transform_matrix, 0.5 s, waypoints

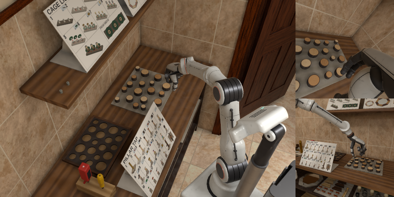R 686 -277 196, 0 0 -100, 90 -43 0, 58, tips 22 27 177, 34 106 178, 9 106 178, -14 57 94, -31 55 85. Base. Camera -177 746 1523, 49 -46 -74, -68 -73 1
matrix: 0.433 0.902 0.004 0.686 0.902 -0.433 0.002 -0.277 0.004 0.002 -1.000 0.196; gripper: 0.058; thumb: 0.022 0.027 0.177; index: 0.034 0.106 0.178; middle: 0.009 0.106 0.178; ring: -0.014 0.057 0.094; little: -0.031 0.055 0.085
base: 0.000 0.000 0.000

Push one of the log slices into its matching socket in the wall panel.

matrix: 0.350 0.936 0.024 0.806 0.937 -0.350 -0.005 -0.410 0.003 0.024 -1.000 0.105; middle: 0.010 0.106 0.178; ring: -0.014 0.056 0.094; little: -0.030 0.055 0.086
